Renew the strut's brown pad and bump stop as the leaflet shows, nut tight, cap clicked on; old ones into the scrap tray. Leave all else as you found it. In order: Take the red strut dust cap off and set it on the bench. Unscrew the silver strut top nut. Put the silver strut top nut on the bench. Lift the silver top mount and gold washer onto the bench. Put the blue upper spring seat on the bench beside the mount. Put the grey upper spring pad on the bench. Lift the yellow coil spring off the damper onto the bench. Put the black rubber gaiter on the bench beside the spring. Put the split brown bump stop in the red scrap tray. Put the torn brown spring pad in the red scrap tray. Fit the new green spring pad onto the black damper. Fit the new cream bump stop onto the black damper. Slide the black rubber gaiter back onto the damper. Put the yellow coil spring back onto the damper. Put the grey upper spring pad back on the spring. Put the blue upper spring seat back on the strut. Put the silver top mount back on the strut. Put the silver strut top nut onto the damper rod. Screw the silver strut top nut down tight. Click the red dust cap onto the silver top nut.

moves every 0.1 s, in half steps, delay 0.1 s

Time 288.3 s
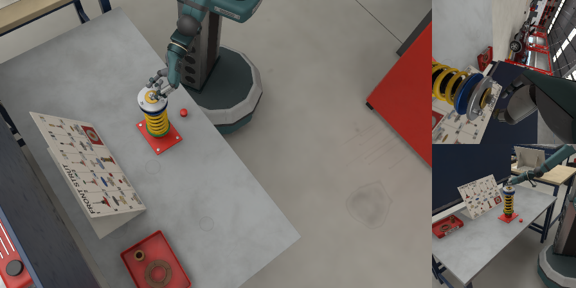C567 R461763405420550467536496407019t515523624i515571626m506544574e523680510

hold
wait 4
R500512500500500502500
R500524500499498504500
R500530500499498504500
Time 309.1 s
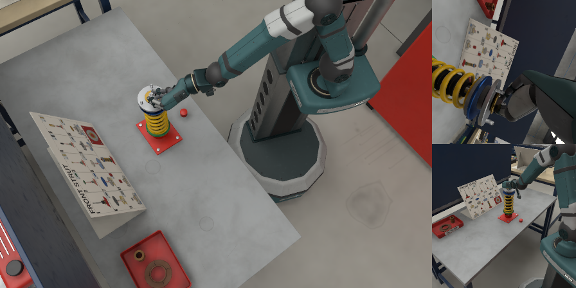C567 R460769404422547541452496412005t515531624i516558624m507545562e577682422

B515500487
B531499472
R501500494 B541499462
R501500496 B541499462
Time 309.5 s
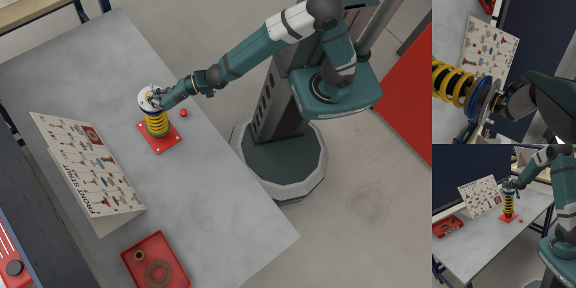C567 R460769404424547545447496415005t514531624i516558624m507545562e577682417

B531499472
B517500485
R504500499t507546474i509460473 B514500488
B524499478
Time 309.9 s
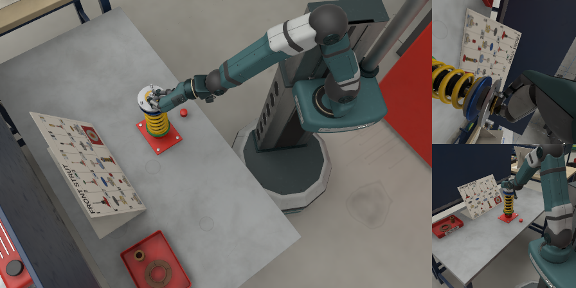C567 R460769403427547550441496419006t514530624i516556624m507545562e578683408

B538499464
B543498461
R504498501 B535499468
B519499483
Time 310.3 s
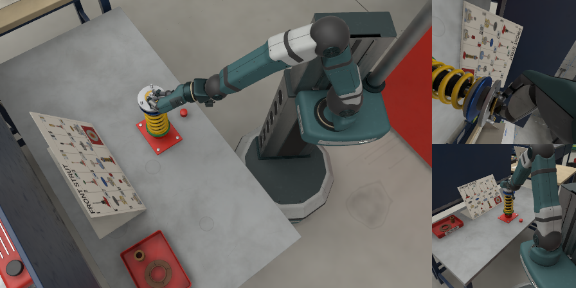C567 R460769403432547557434496425006t513530624i516556624m507545562e578683398

R505498503t510547473i509462474
hold
hold
hold
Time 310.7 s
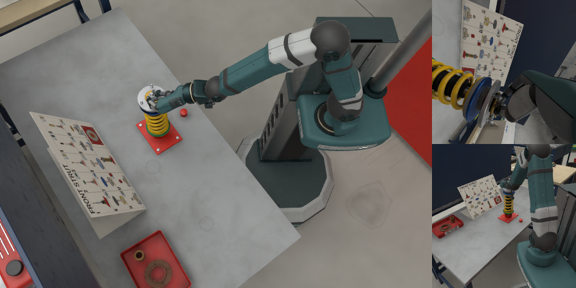C567 R460769403433547558433496426006t513529624i516555624m507545562e578683394

R502500498500500500500t505531488i505475487
R502498498t501506499i501495499
R504486497500500498500t500499500i500502500
R506476501499500496500t500498499i499505500
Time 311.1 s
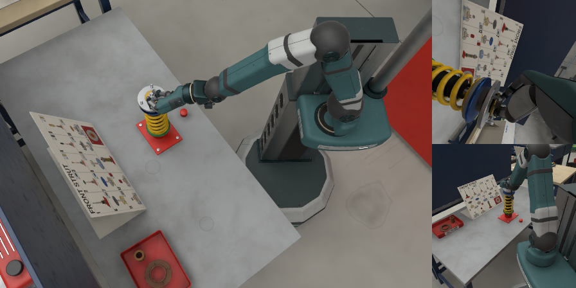C567 R459769403433547558433496426009t513526625i517555624m507545562e578683394

R509466502497502496500t500495499i499510501m500500502
R507470503497502496500t502494499i499513501
R502482502t502497500m499500505
R500492502500500498500t502501500m499499508
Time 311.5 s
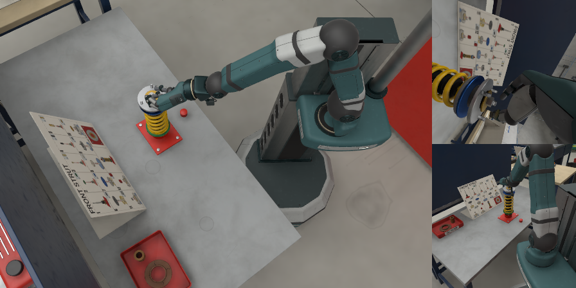C567 R461763402435549557432496426019t514521624i516566625m507545564e582681394

Ri500502500m500498508
Rm500499506
Rm500500502
Ri499501500m500501502
